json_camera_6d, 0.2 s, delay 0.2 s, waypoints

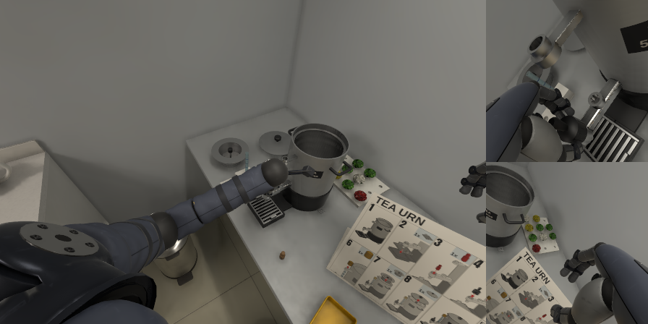R 398 68 369, 0 70 71, 33 -67 66, 41, tips 15 19 124, 23 75 126, 6 75 126, -10 40 66, -22 39 60. L 86 88 765, 1 70 71, 8 71 -70, 36, tips 15 -21 124, 24 -72 125, 6 -72 125, -10 -40 62, -21 -39 55. Base. Camera 763, 0 -70 -71
{"right": {"position": [0.398, 0.068, 0.369], "rotation": [-0.942, -0.237, 0.236, 0.334, -0.673, 0.660], "gripper": 0.041, "thumb": [0.015, 0.019, 0.124], "index": [0.023, 0.075, 0.126], "middle": [0.006, 0.075, 0.126], "ring": [-0.010, 0.040, 0.066], "little": [-0.022, 0.039, 0.060]}, "left": {"position": [0.086, 0.088, 0.765], "rotation": [0.996, -0.068, 0.051, 0.084, 0.710, -0.699], "gripper": 0.036, "thumb": [0.015, -0.021, 0.124], "index": [0.024, -0.072, 0.125], "middle": [0.006, -0.072, 0.125], "ring": [-0.010, -0.040, 0.062], "little": [-0.021, -0.039, 0.055]}, "base": [0.000, 0.000, 0.000]}

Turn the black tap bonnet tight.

{"right": {"position": [0.399, 0.067, 0.369], "rotation": [-0.946, -0.231, 0.229, 0.325, -0.680, 0.658], "gripper": 0.041, "thumb": [0.015, 0.019, 0.124], "index": [0.023, 0.075, 0.125], "middle": [0.006, 0.075, 0.126], "ring": [-0.010, 0.040, 0.066], "little": [-0.021, 0.039, 0.060]}, "left": {"position": [0.086, 0.089, 0.764], "rotation": [0.788, -0.438, 0.433, 0.616, 0.565, -0.549], "gripper": 0.036, "thumb": [0.016, -0.022, 0.124], "index": [0.023, -0.071, 0.125], "middle": [0.006, -0.072, 0.125], "ring": [-0.010, -0.040, 0.065], "little": [-0.021, -0.038, 0.057]}, "base": [0.000, 0.000, 0.000]}
